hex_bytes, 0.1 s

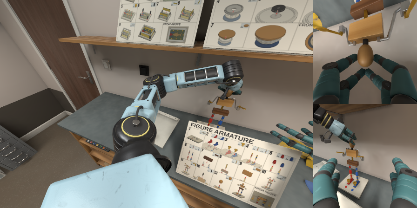R 512 315 245, -10 8 99, 100 0 10, 112, tips 19 -66 131, 19 66 131, -19 66 131, -19 -66 131. L 411 293 503, 57 64 52, -71 6 70, 29, tips 18 24 131, 19 -21 131, -19 -5 131, -19 7 131. Base. Head 72 38. Camera 652, 0 62 78, 100 0 0

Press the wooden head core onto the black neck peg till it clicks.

8008008008008008000008008008008008008008008008008008008008127F17E47F77C0821E0780080E80180080080D800800800800810802800800800800800
